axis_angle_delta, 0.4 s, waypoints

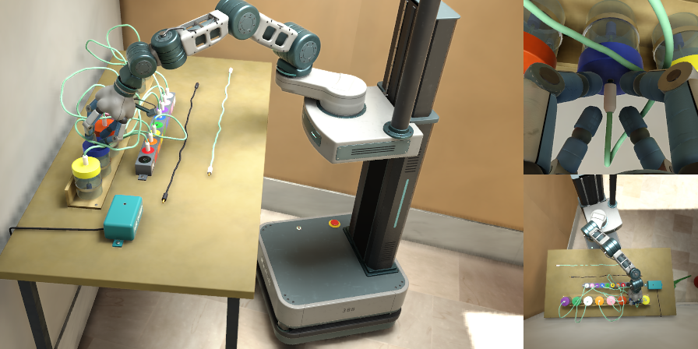R 798 73 137, 50 -7 -86, 69 63 35, 31, tips 0 -24 158, 25 0 158, 0 26 158, -26 0 158. Base. Camera 734 1453 1049, -23 -76 -61, -97 24 6

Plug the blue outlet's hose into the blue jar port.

position: 0.1 0.0 -0.1; rotation: 0.07 0.99 -0.07 0.2; gripper: 1.5; thumb: 0.0 1.2 0.0; index: -1.1 0.0 0.0; middle: 0.0 -1.1 0.0; ring: 1.2 0.0 -0.1
base: 0.0 0.0 0.0
